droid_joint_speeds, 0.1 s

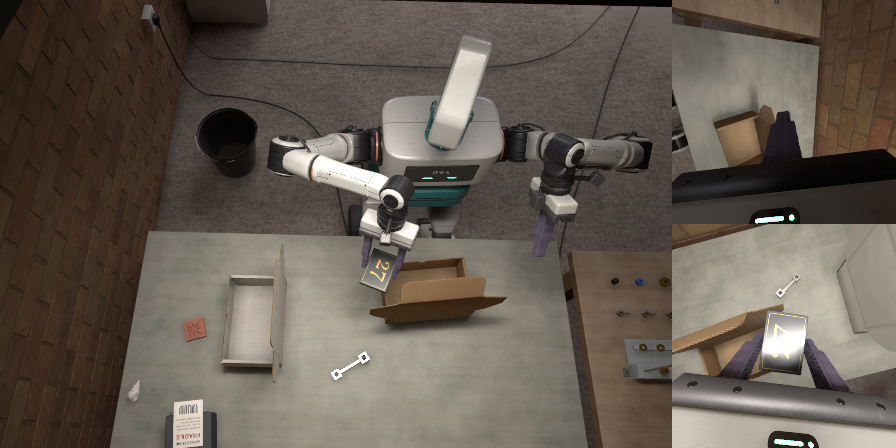R joints 145 38 -103 100 -65 98 -96, 437 -191 280, 35 -8 -93, -42 -91 -8, 70. L joints 142 40 -83 98 -74 105 -24, 431 180 371, 57 0 -82, 82 9 57, 0. Torso joints 204. Base. Camera 834 -317 1518, -39 1 -92, 2 100 1

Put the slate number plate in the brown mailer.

[-0.35, -0.34, 0.18, 0.39, -0.12, -0.42, 0.22, 0.54, -0.01, 0.01, 0.00, 0.01, 0.00, -0.01, 0.00, 1.00, 0.003, 0.000, 0.000, 0.00]
